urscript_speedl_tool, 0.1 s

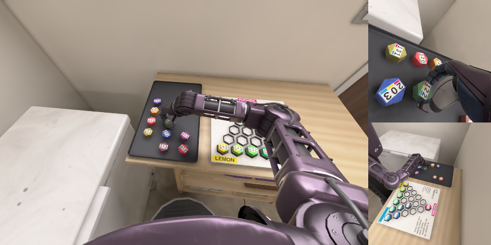R -68 506 363, 0 100 0, -75 0 66, 41, tips 13 13 105, 20 66 106, 5 66 106, -9 34 55, -18 32 50. Base. Camera 1385, 0 82 57, 100 0 0

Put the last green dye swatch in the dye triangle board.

speedl(in_tool([0.001, -0.001, 0.009, 0.00, 0.00, 0.00]), a=5)
rq_move(126)
set_thumb([0.000, 0.000, 0.000])
set_index([0.000, 0.000, 0.000])
set_middle([0.000, 0.000, 0.000])
set_ring([0.000, 0.000, 0.000])
set_little([0.000, 0.000, 0.000])
set_base([0.000, 0.000, 0.00])
